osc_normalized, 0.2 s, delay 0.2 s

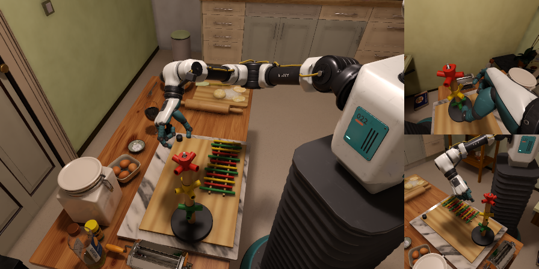R 444 -306 1123, -19 54 -82, 93 36 1, 39, tips 16 8 119, 15 82 116, 6 43 74, -10 41 66, -21 39 59. Base. Camera 573 282 1712, -24 -69 -69, -93 36 -3

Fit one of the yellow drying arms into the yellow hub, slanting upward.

[-0.114, -0.171, -0.202, 0.011, -0.041, 0.163, 0.68, 0.005, 0.045, 0.001, 0.001, -0.020, 0.000, 0.000, 0.000, 0.000, 0.000, 0.000, 0.000, 0.000, 0.000, 0.000, 0.000, 0.000, 0.000]
